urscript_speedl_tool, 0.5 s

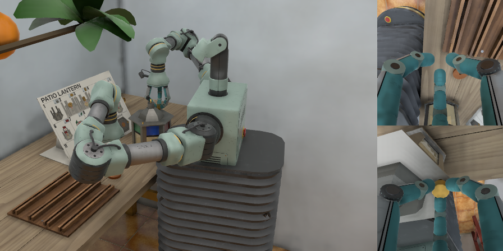R -120 665 1610, 0 100 0, 90 0 43, 18, tips 0 -17 145, 16 8 146, -15 9 146. L -250 695 1184, 0 100 0, -97 0 -22, 19, tips 0 18 146, 15 -9 146, -14 -9 147. Base. Camera 854, 1 43 90, 100 -1 0

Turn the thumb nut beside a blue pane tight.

speedl(in_tool([0.001, 0.001, 0.001, 0.00, 0.00, 2.09]), a=5) # right
rq_move(249) # right
set_thumb([0.000, 0.000, 0.000]) # right
set_index([0.000, 0.000, 0.000]) # right
set_middle([0.000, 0.000, 0.000]) # right
speedl(in_tool([0.000, 0.000, 0.000, 0.00, 0.00, 0.00]), a=5) # left
rq_move(220) # left
set_thumb([0.000, 0.000, 0.000]) # left
set_index([0.000, 0.000, 0.000]) # left
set_middle([0.000, 0.000, 0.000]) # left
set_base([0.000, 0.000, 0.000])
